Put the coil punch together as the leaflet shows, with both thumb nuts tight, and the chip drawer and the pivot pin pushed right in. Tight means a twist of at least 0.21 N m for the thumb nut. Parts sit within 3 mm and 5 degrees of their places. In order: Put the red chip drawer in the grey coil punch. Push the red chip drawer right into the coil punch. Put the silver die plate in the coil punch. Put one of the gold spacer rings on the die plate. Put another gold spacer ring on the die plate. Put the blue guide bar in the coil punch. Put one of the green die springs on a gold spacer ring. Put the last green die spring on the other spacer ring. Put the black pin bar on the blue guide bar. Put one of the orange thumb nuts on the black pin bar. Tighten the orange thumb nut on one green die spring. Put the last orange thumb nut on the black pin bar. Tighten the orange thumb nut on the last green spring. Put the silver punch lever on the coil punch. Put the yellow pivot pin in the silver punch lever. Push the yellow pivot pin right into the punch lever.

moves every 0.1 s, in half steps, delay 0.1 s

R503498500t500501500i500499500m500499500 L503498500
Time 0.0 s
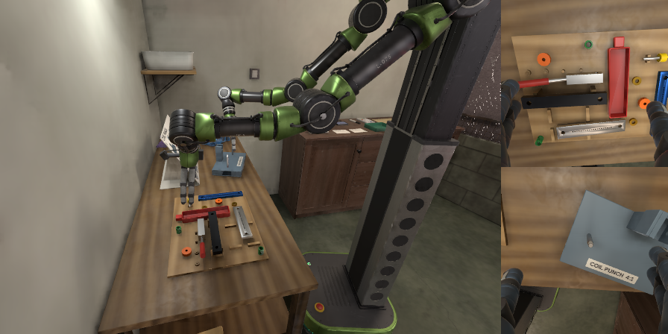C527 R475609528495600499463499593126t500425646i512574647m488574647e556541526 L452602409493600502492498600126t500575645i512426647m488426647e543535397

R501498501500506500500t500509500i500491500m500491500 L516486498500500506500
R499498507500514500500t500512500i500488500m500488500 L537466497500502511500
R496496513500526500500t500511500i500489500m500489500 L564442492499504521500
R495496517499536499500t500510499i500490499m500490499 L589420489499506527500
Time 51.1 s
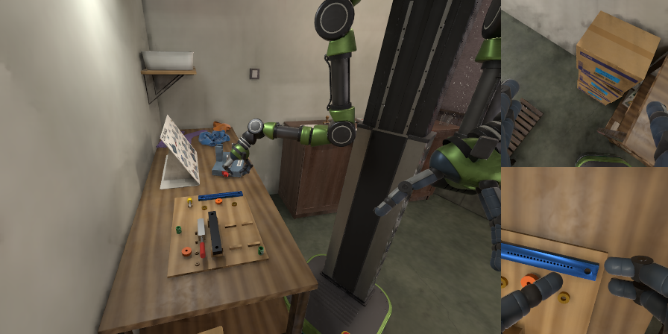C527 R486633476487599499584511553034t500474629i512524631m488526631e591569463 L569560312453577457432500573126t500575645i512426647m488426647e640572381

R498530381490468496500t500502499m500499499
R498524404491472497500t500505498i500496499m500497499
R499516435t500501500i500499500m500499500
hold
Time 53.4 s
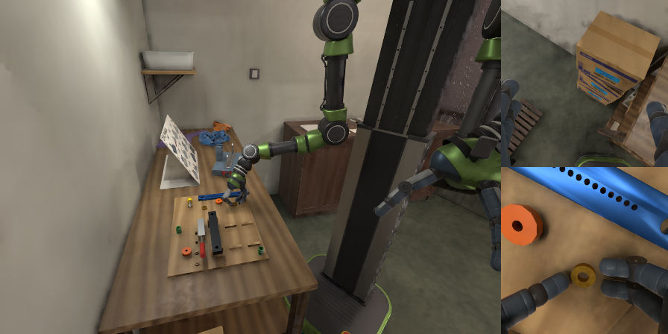C527 R485653454491599492572512568024t500479629i512520630m488521630e584571468 L569560312453577457432500573126t500575645i512426647m488426647e640572381

Rt500505500i500495500m500495500
Rt500505500i500495500m500495500
Rt500505500i500495500m500495500
Rt500502500i500495500m500498500
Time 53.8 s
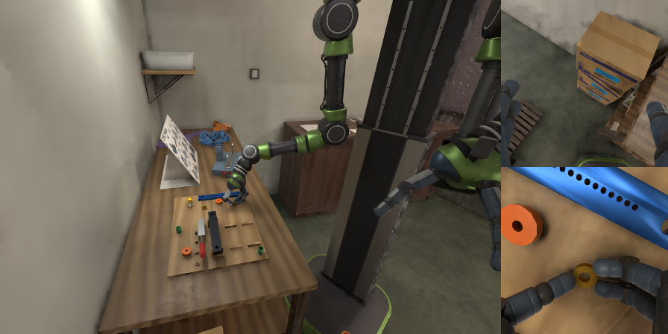C527 R485653454491599492572512568013t500485629i512515631m488515631e584571468 L569560312453577457432500573126t500575645i512426647m488426647e640572381

Rt500501499i500499499
Rt500503498i500498498m500498498
Ri500498498m500497498
R501498501t500505498i500497499m500496498
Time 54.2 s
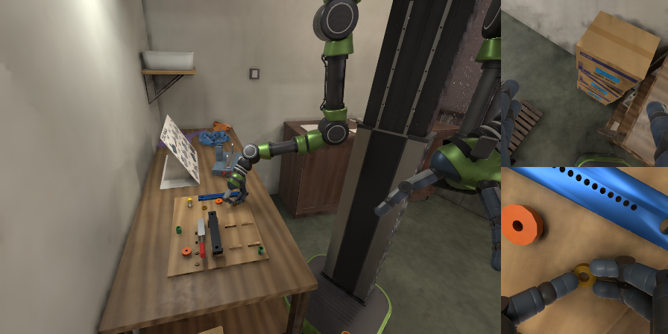C527 R485653454491599492572512568011t500486629i512513630m488515630e584571468 L569560312453577457432500573126t500575645i512426647m488426647e640572381

R501482501i500496499m500495498
R501464504500502500500t500506497i500496498
R499442518500506500500i500495498m500494498
R496432538500512500500m500494497
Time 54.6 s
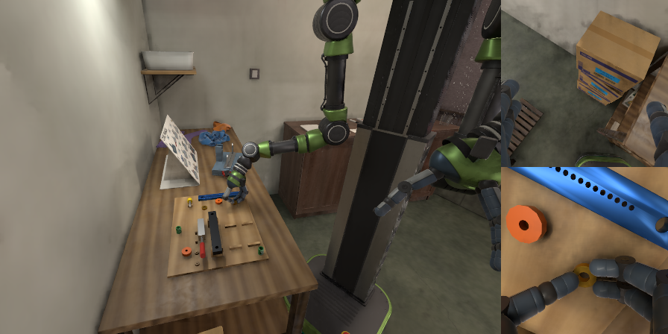C527 R485649455491599492573512568010t500486629i512513630m488514631e586571468 L569560312453577457432500573126t500575645i512426647m488426647e640572381

R490434574500524500500
R483442604500534500500
R479450628500542500500
R478452638500544500500
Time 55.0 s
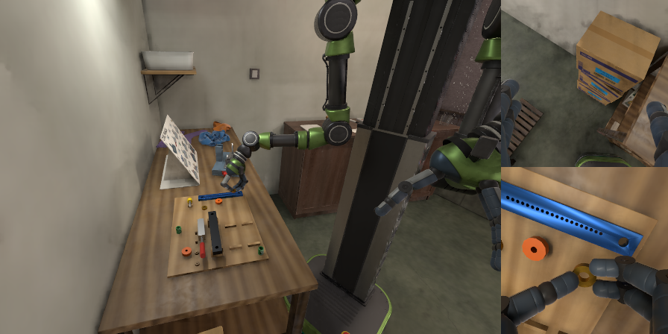C527 R483639468490599493582513556010t500486629i512513630m488514631e586570465 L569560312453577457432500573126t500575645i512426647m488426647e640572381

R478454640500546500500
R478454643501546499500
R478456643501546499500
R478454643501546499500
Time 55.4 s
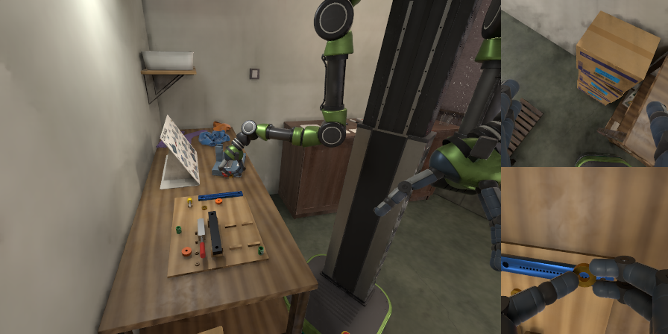C527 R479632490488599495593513534010t500486629i512513630m488514631e580571463 L569560312453577457432500573126t500575645i512426647m488426647e640572381

R478454643503546500500
R478454643503546500500
R478456640503546500500
R480456636500544500500
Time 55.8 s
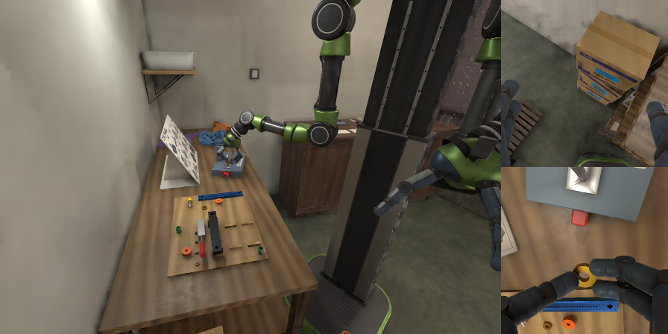C527 R475626512488599498599512511010t500486629i512513630m488514631e571572467 L569560312453577457432500573126t500575645i512426647m488426647e640572381

R482462619500540500500
R486468598500532500500
R491478564503522500500
hold
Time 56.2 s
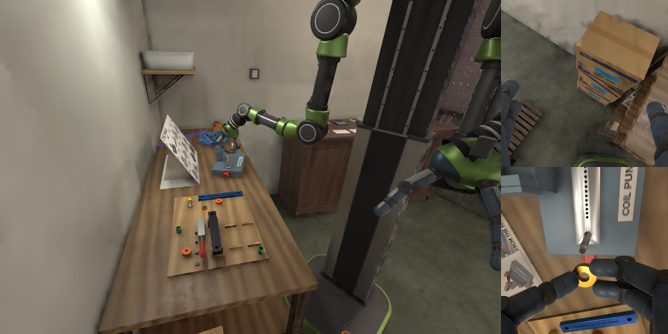C527 R473621528488599500599512492010t500486629i512513630m488514631e564572472 L569560312453577457432500573126t500575645i512426647m488426647e640572381

R500494514
hold
hold
hold
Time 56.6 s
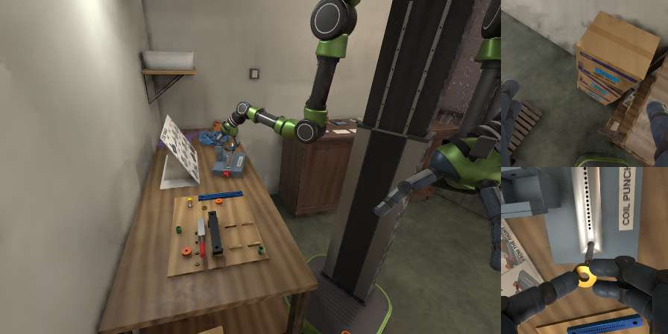C527 R472620530488599502599512490010t500486629i512513630m488514631e563572473 L569560312453577457432500573126t500575645i512426647m488426647e640572381

R503514500499500501500
R503530500496500501500
R503538500
R504534501
R503528500
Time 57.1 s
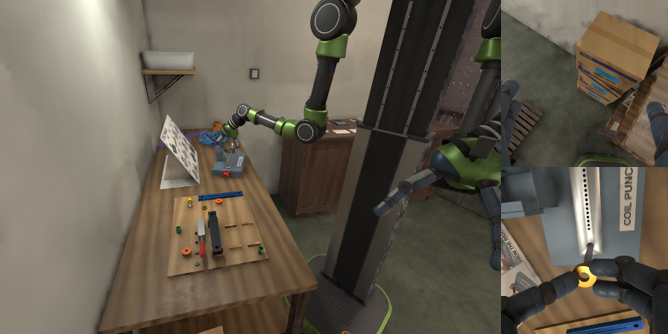C527 R472624530487599500599512490010t500486629i512513630m488514631e563572473 L569560312453577457432500573126t500575645i512426647m488426647e640572381

R503526500
R503526500
R503528500
R503538500
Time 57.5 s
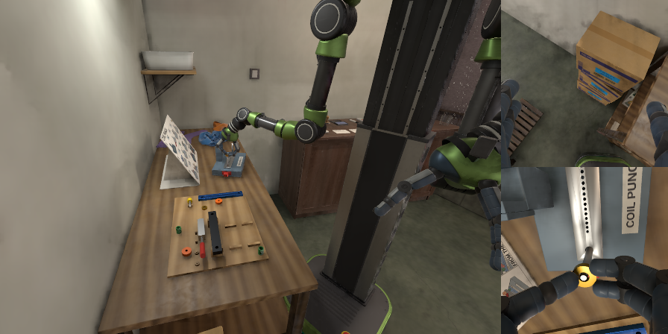C527 R472629530487599500599513490010t500486629i512513630m488514631e563572473 L569560312453577457432500573126t500575645i512426647m488426647e640572381

R501548501
R503558500t500507496i500496499
R501560501
R503554500
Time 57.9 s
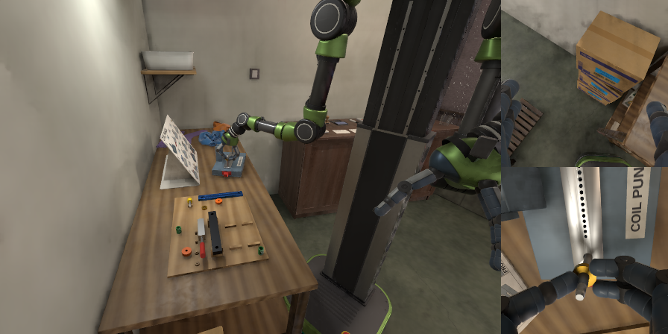C527 R472636530487599500599512490010t500486629i512513631m488514631e562572473 L569560312453577457432500573126t500575645i512426647m488426647e640572381

R503542500
R503526500
hold
hold
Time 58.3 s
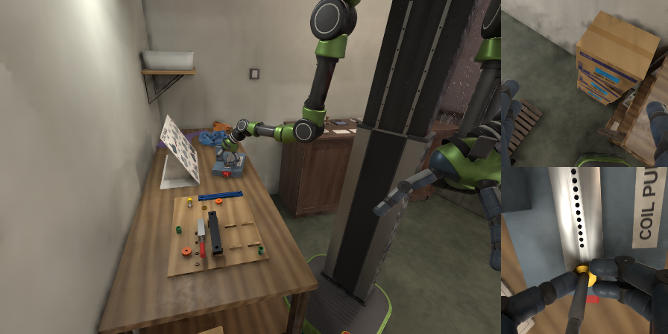C527 R472643530487599500599512489010t500486629i512513631m488514631e562572474 L569560312453577457432500573126t500575645i512426647m488426647e640572381

hold
hold
Rt500504498i500498499m500497498
Rt500501500i500499500m500499500
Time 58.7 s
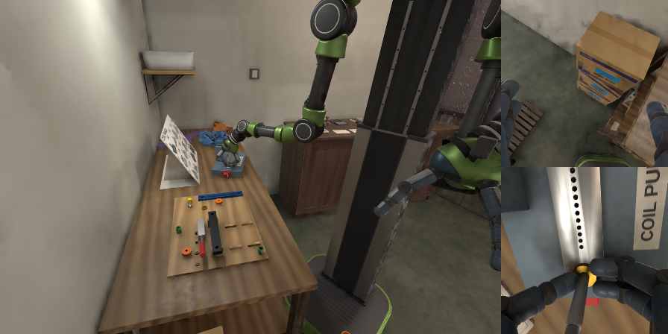C527 R472643530487599500599513490010t500486629i512513631m488514631e562572474 L569560312453577457432500573126t500575645i512426647m488426647e640572381

Rt500498500i500502500m500502500
Rt500497500i500503500m500503500
Rt500495500i500505500m500505500
Rt500492500i500508500m500507500
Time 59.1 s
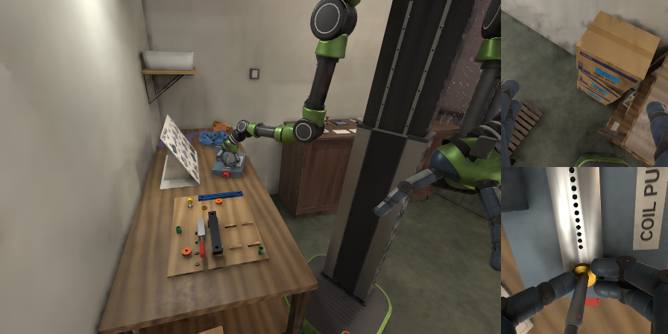C527 R472643530487599500599513490015t500483629i512515631m488517631e562572474 L569560312453577457432500573126t500575645i512426647m488426647e640572381

Rt500492500
Rt500495500i500505500
Ri500503500
hold
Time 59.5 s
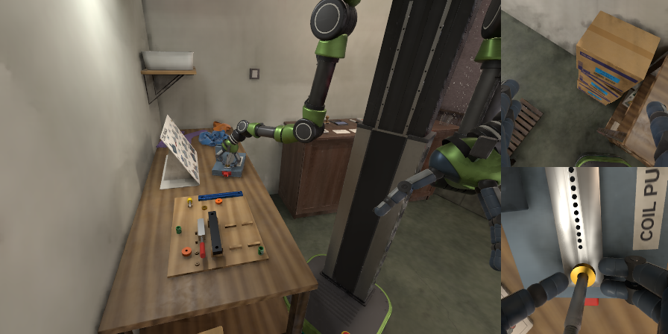C527 R472643530487599500599513490029t500476629i512522631m488522631e562572474 L569560312453577457432500573126t500575645i512426647m488426647e640572381

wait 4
R503482500
R503454500
R503418500
R501386501
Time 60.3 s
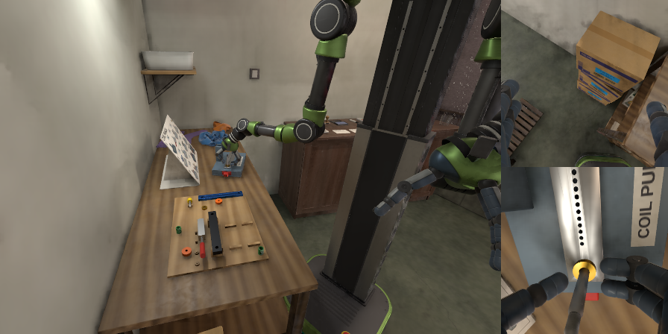C527 R472638530487599500599513490029t500476629i512522631m488522631e563572473 L569560312453577457432500573126t500575645i512426647m488426647e640572381

R500382486500492500500
R494406458500480500500
R487446424500468500500
R479482399500458500500
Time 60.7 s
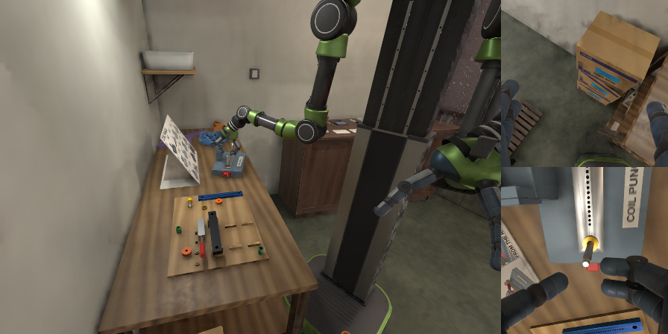C527 R471623525487599500599513497029t500476629i512522631m488522631e564572472 L569560312453577457432500573126t500575645i512426647m488426647e640572381

R474506383500450500500
R472520376500446500500
R474526375500446500500
R474528375499446501500
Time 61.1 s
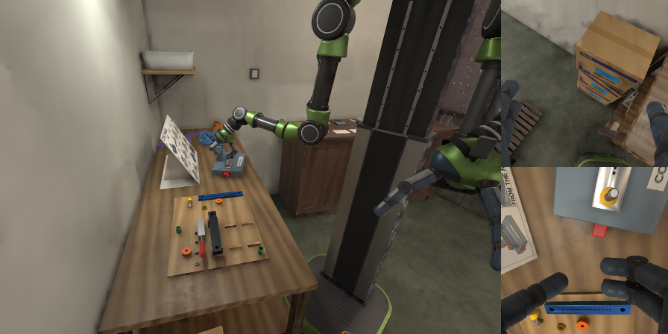C527 R467625506488599497596512524029t500476629i512522631m488522631e566572470 L569560312453577457432500573126t500575645i512426647m488426647e640572381

R474526375499446501500
R474526375499446501500
R472526373499446501500
R472526373499446501500
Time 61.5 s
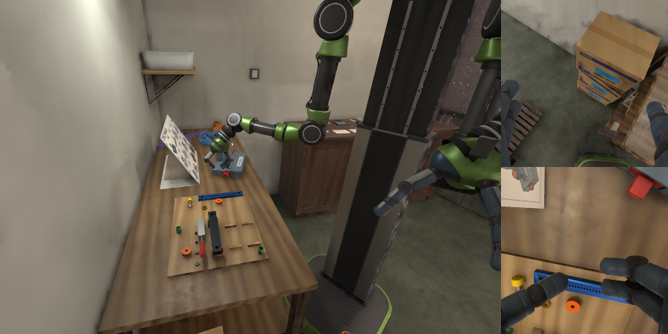C527 R462629486489599494585512551029t500476629i512522631m488522631e565572470 L569560312453577457432500573126t500575645i512426647m488426647e640572381

R472526373497446500500
R472526373499446499500
R474526375500446500500
R472526376499448501500
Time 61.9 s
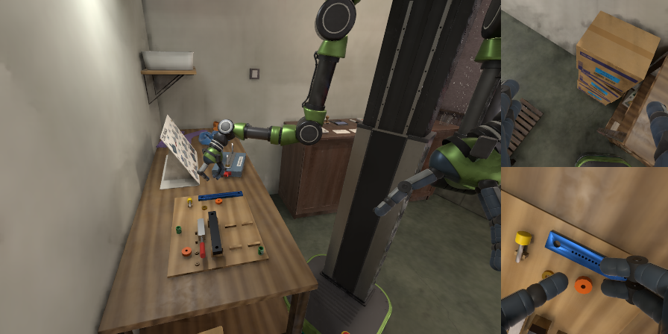C527 R458633466492599491567512573029t500476629i512522631m488522631e559572470 L569560312453577457432500573126t500575645i512426647m488426647e640572382

R477524386499452501500
R479520401499458501500
R487514427499468501500
hold
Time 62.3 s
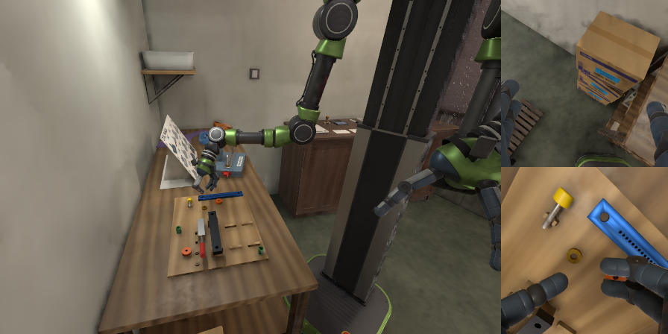C527 R454637450494599490548512587029t500476629i512522631m488522631e552571469 L569560312453577457432500573126t500575645i512426647m488426647e640572382

R498502482
hold
hold
R501498499499500499500
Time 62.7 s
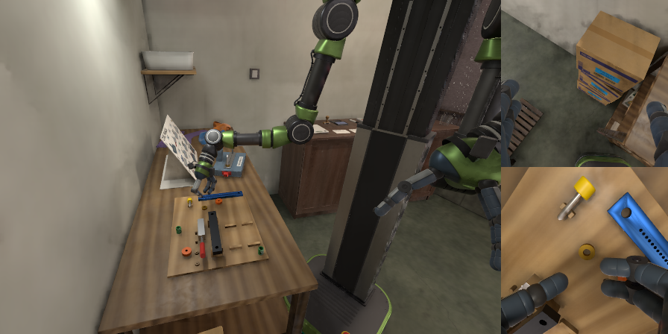C527 R454638448494599489544513589029t500476629i512522631m488522631e550570469 L569560312453577457432500573126t500575645i512426647m488426647e640572382

hold
hold
hold
R501526501
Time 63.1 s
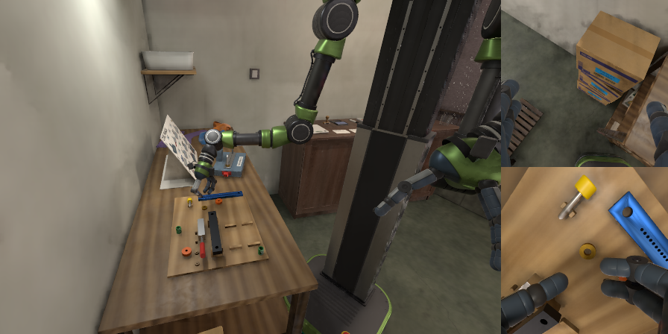C527 R454638447495599489544513589029t500476629i512522631m488522631e550570469 L569560312453577457432500573126t500575645i512426647m488426647e640572382

R500552500501500501500
R501568499
R501568499
R501562499
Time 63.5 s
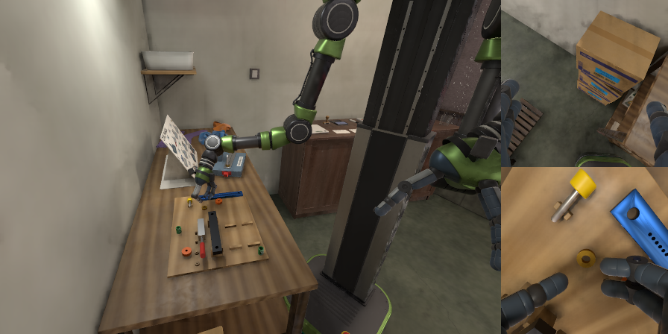C527 R454646447494599489544512589029t500476629i512522631m488522631e548570469 L569560312453577457432500573126t500575645i512426647m488426647e640572382

R501552499500502500500
R501534499
R501518501
hold
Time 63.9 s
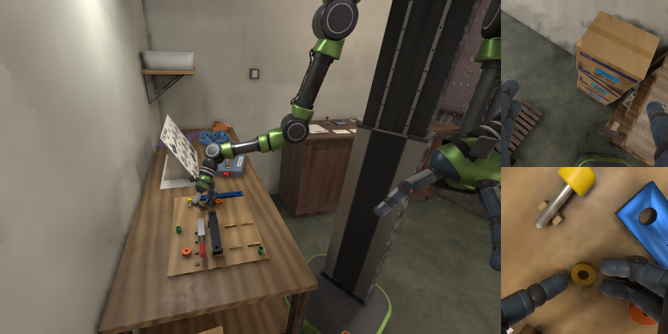C527 R453653447495599489545512589029t500476629i512522631m488522631e545569469 L569560312453577457432500573126t500575645i512426647m488426647e640572382

hold
Rt500501500
hold
Rt500504500i500496500m500496500
Rt500504500i500495500m500495500
Rt500504500
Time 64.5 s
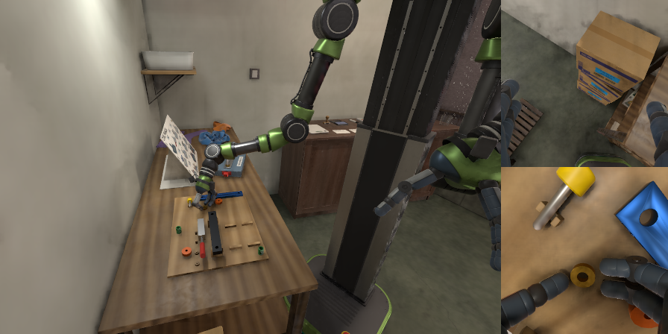C527 R453653447494599489545512588025t500478629i512521630m488520630e545569469 L569560312453577457432500573126t500575645i512426647m488426647e640572382

Rt500504500i500496500m500496500
Rt500504501i500496501m500496501
Rt500504501i500496501m500496501
Rt500499500i500496500m500496500
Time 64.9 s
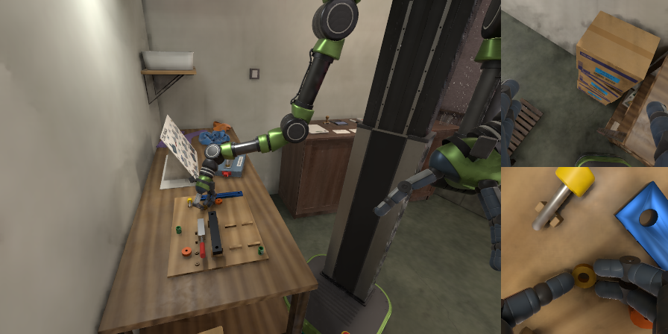C527 R453653447494599489545512588015t500483629i512515630m488515630e545569469 L569560312453577457432500573126t500575645i512426647m488426647e640572382

Ri500495500m500501500
Ri500495500
Rt500501500i500500499m500499500
Rt500504499i500500499m500497499
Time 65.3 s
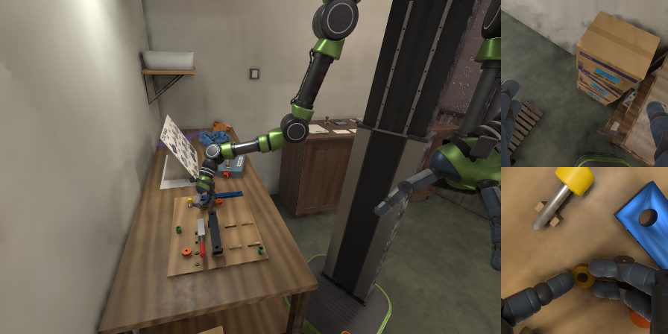C527 R453653447494599489545512588015t500482629i512511631m488515631e545569469 L569560312453577457432500573126t500575645i512426647m488426647e640572382

Rt500505498i500500499m500496499
R503496500i500498499
R503480500
R503460503t500503499i500497499m500496499
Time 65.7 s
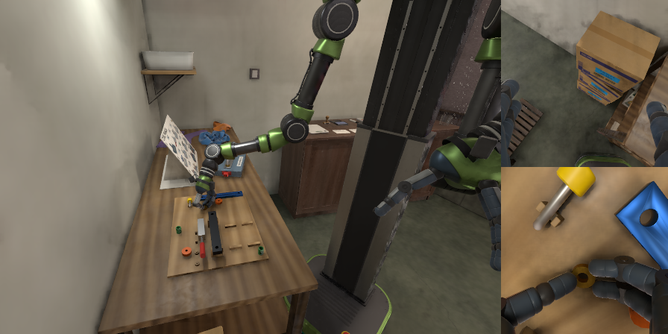C527 R454653447494599489545512588011t500484628i512512630m488514631e546569469 L569560312453577457432500573126t500575645i512426647m488426647e640572382

R503436517500502500500m500496498
R508420538500506500500t500504498
R515416570500510500500
R521418601500516500500t500505498i500497498m500496498
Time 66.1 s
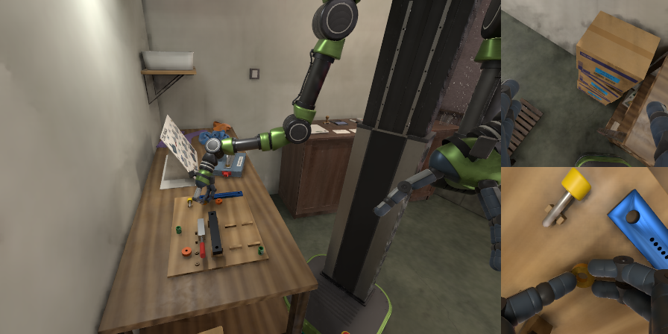C527 R454644450494599489546512588011t500484629i512512630m488513631e550570469 L569560312453577457432500573126t500575645i512426647m488426647e640572382

R526426623501520499500t500506497
R528432635501522499500i500496498m500495498
R529438640501522499500t500507497
R529442642500522500500
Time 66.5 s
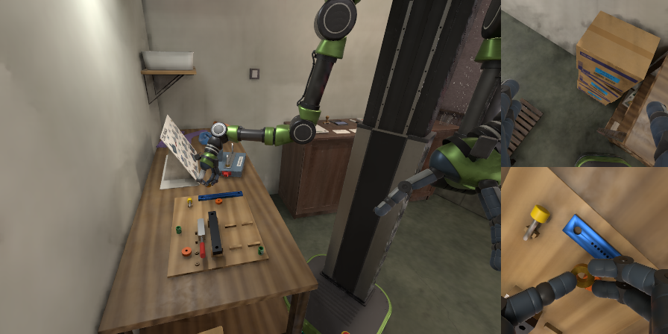C527 R457632468493599490555512583011t500484629i512512630m488514631e556571472 L569560312453577457432500573126t500575645i512426647m488426647e640572382

R529446645500522500500m500494497
R531450647500522500500
R531454649501522499500
R531460649501524499500
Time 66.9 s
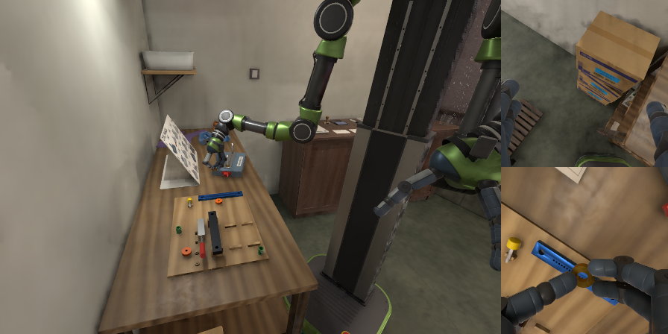C527 R462624491492599490564513575011t500485629i512512631m488514631e556571474 L569560312453577457432500573126t500575645i512426647m488426647e640572382

R532464651501524499500
R531470652501524499500
R531474652501524499500
R531478652503524500500
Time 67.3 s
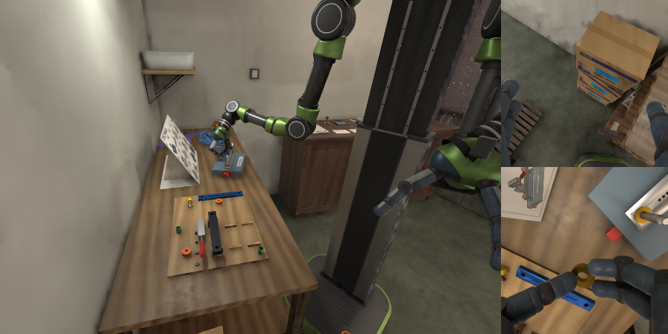C527 R466619514491599491574513567011t500485629i512512631m488514631e553570481 L569560312453577457432500573126t500575645i512426647m488426647e640572381

R532484654503524500500
R534490652501524499500t500506496m500495497
R532494654500524500500m500494497
R532498654500524500500m500495497
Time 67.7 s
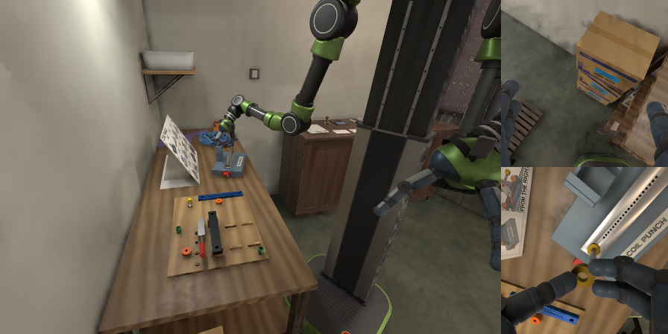C527 R471617538490599493582512557011t500485629i512512631m488514631e549568490 L569560312453577457432500573126t500575645i512426647m488426647e640572381

R532504651501524501500m500494497
R532508645503522500500
R529514628503520500500t500507496
R524516604501516499500
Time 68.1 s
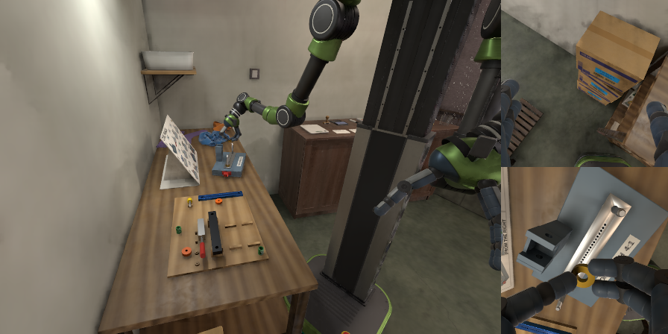C527 R475618561489599494588513546011t500485629i512512631m488514631e545563503 L569560313453577457432500573126t500575645i512426647m488426647e640572381

R518512568
R510506535
hold
R503498503501502501500t500505498i500497499m500496498
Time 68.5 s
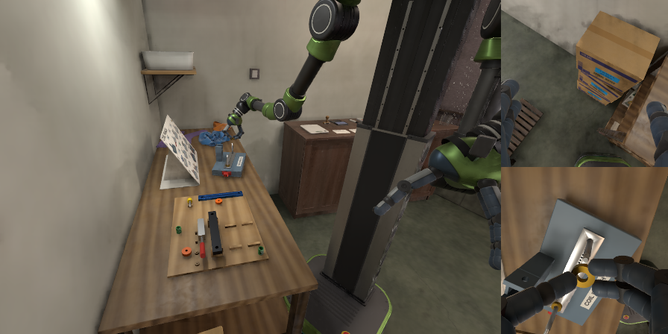C527 R477620572489599495590512541011t500485629i512512631m488514631e544560509 L569560313453577457432500573126t500575645i512426647m488426647e640572381

hold
hold
R500516500501500501500
R499532499503500503500
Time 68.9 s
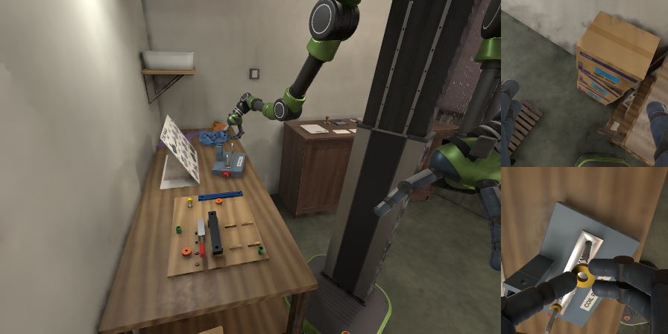C527 R477620572489599495591512540011t500485629i512512631m488514631e544560509 L569560312453577457432500573126t500575645i512426647m488426647e640572381

R497538497
R500534497
R501528499
R503524500
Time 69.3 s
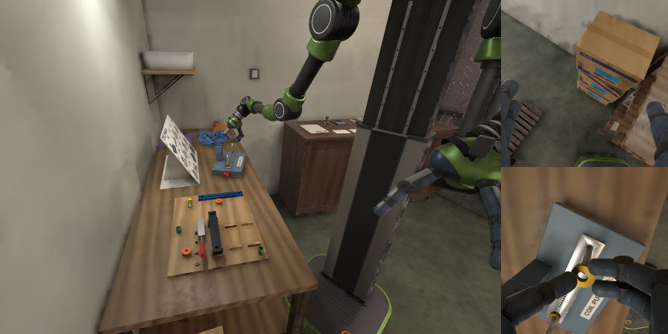C527 R477626572488599496590513541011t500485629i512512631m488514631e544560508 L569560313453577457432500573126t500575645i512426647m488426647e640572381

R503524500
R503526500
R503536500
R501548499
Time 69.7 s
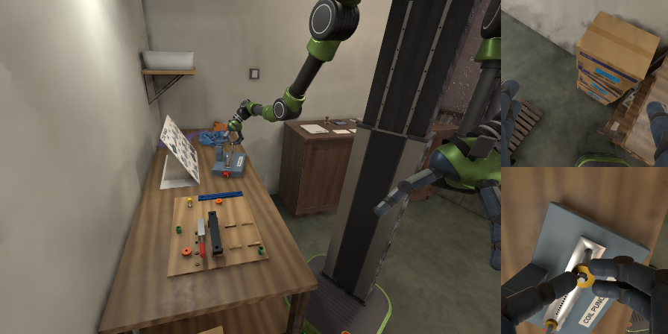C527 R477630572488599496591513541011t500485629i512512631m488514631e544559509 L569560313453577457432500573126t500575645i512426647m488426647e640572381

R501558499
R501562499
R503554500
R503542500
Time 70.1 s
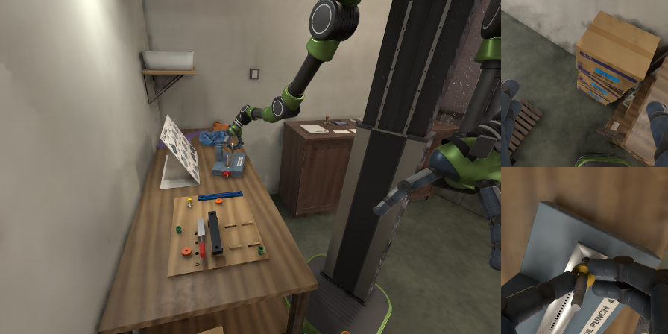C527 R477639572488599496591513541011t500485629i512512631m488514631e542557512 L569560313453577457432500573126t500575645i512426647m488426647e640572381

R504526499
hold
hold
hold
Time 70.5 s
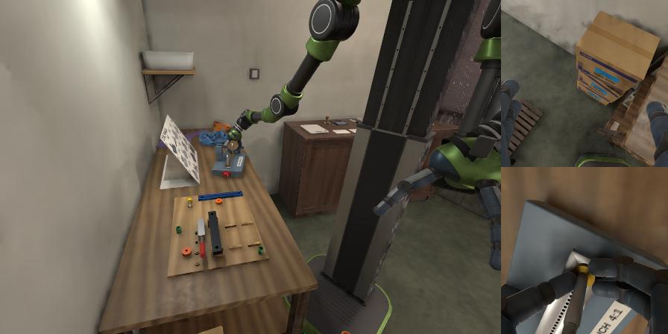C527 R477643572488599496591513541011t500485629i512512631m488514631e541556514 L569560313453577457432500573126t500575645i512426647m488426647e640572381

hold
Rt500506496i500496498m500495498
Rt500505497i500497498m500496498
R503500500t500502499i500499499m500499499
Rt500499500i500501500m500501500
Rt500498500i500503500m500503500
Rt500496500i500504500m500504500
Rt500495500i500505500m500505500
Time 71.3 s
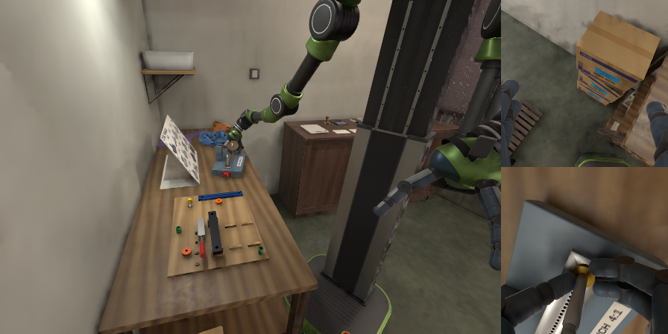C527 R477643572488599496591513541015t500483629i512514631m488516631e541556514 L569560313453577457432500573126t500575645i512426647m488426647e640572381

Rt500493501i500507500m500505500
hold
Rt500499501
hold
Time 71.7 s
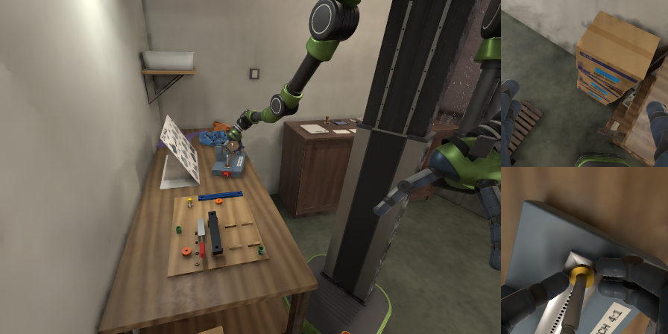C527 R477643572488599496591513541026t500478630i512520631m488520631e541556514 L569560313453577457432500573126t500575645i512426647m488426647e640572381

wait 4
R501494499
R501470499
R501440499
R503408500
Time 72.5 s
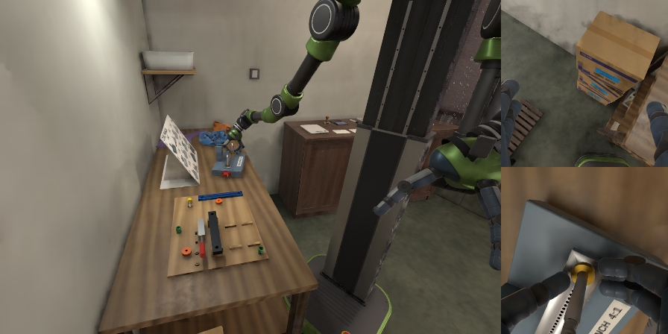C527 R477640572488599496591513541025t500478630i512521631m488521631e542557512 L569560313453577457432500573126t500575645i512426647m488426647e640572381

R503388500
R503388500
R504402499
R504434499
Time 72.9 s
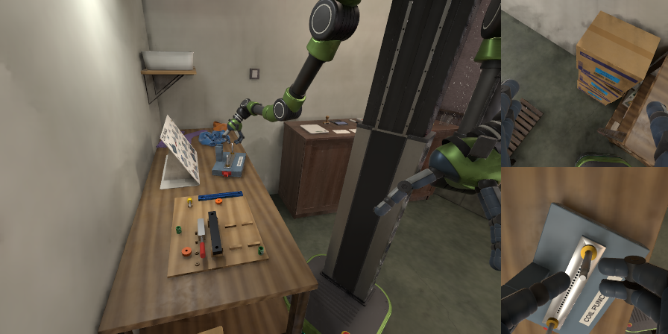C527 R477624572488599497590513541025t500478630i512521631m488521631e544560508 L569560312453577457432500573126t500575645i512426647m488426647e640572381

hold
hold
R501494499
hold
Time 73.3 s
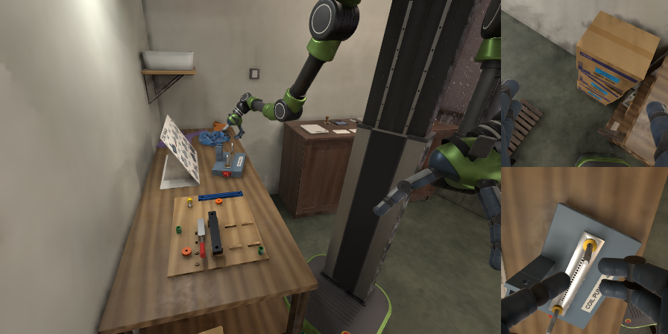C527 R477620572488599496591513541025t500478630i512521631m488521631e545560508 L569560313453577457432500573126t500575645i512426647m488426647e640572381

hold
hold
R503498500
hold
R503496500
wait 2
R503498497
